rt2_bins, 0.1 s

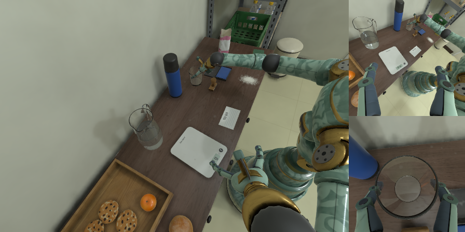R 631 -194 88, 66 -3 -75, -5 -100 0, 72, tips 0 -42 97, 0 41 97. L 292 319 407, 42 -65 -63, -72 -66 21, 83, tips 0 50 96, 0 -49 97. Camera 308 465 757, 36 -43 -83, -86 -49 -12

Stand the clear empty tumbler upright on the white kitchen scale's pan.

0 127 131 141 128 128 130 82 128 128 128 128 128 128 128 128 128 128 128 128 0 128 128 128 128 128 128
